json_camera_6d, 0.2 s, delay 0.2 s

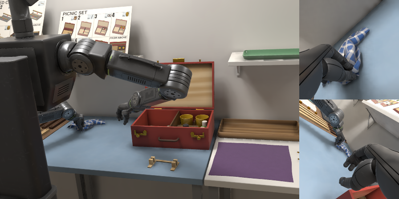R -122 96 1503, -15 81 56, -59 -53 61, 22, tips 13 22 104, 20 56 105, 5 57 105, -8 34 55, -18 33 50. L -371 159 1813, 12 88 45, -20 47 -86, 0, tips 11 -35 105, 18 -42 105, 5 -38 105, -8 -34 52, -17 -33 47. Base. Camera 1468, -8 -95 -29
{"right": {"position": [-0.122, 0.096, 1.503], "rotation": [-0.794, 0.243, -0.557, -0.590, -0.528, 0.611], "gripper": 0.022, "thumb": [0.013, 0.022, 0.104], "index": [0.020, 0.056, 0.105], "middle": [0.005, 0.057, 0.105], "ring": [-0.008, 0.034, 0.055], "little": [-0.018, 0.033, 0.050]}, "left": {"position": [-0.371, 0.159, 1.813], "rotation": [0.971, -0.015, -0.237, -0.203, 0.466, -0.861], "gripper": 0.000, "thumb": [0.011, -0.035, 0.105], "index": [0.018, -0.042, 0.105], "middle": [0.005, -0.038, 0.105], "ring": [-0.008, -0.034, 0.052], "little": [-0.017, -0.033, 0.047]}, "base": [0.000, 0.000, 0.000]}

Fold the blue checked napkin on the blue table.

{"right": {"position": [-0.122, 0.096, 1.503], "rotation": [-0.794, 0.243, -0.557, -0.590, -0.527, 0.611], "gripper": 0.022, "thumb": [0.013, 0.023, 0.105], "index": [0.020, 0.056, 0.105], "middle": [0.005, 0.057, 0.105], "ring": [-0.008, 0.034, 0.055], "little": [-0.017, 0.033, 0.049]}, "left": {"position": [-0.370, 0.148, 1.807], "rotation": [0.965, -0.006, -0.261, -0.228, 0.469, -0.853], "gripper": 0.000, "thumb": [0.015, -0.060, 0.095], "index": [0.016, -0.028, 0.099], "middle": [0.004, -0.028, 0.099], "ring": [-0.008, -0.034, 0.050], "little": [-0.017, -0.033, 0.045]}, "base": [0.000, 0.000, 0.000]}
